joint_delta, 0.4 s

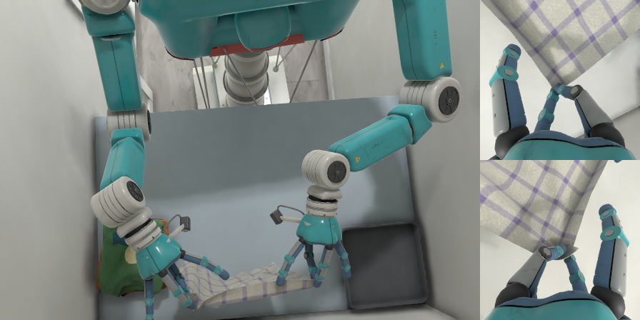R joints 36 11 8 108 32 -68 -9, 621 -214 1211, 88 42 -22, 21 6 97, 0, tips 0 4 121, 75 0 122, 0 10 127, -84 0 118. L joints 59 23 -52 95 -3 -65 88, 631 25 1152, 94 -22 -25, -31 -33 -89, 0, tips 0 -2 122, 75 0 122, 0 -7 128, -75 0 122. Torso joints 554. Base. Camera 482 -100 1932, -13 2 -99, 16 99 0

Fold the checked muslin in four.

R484450469478359558534500t500529470i500500500m500452443r499500499 L553506476448498483459500t500470469i500500500m500553440r500500500
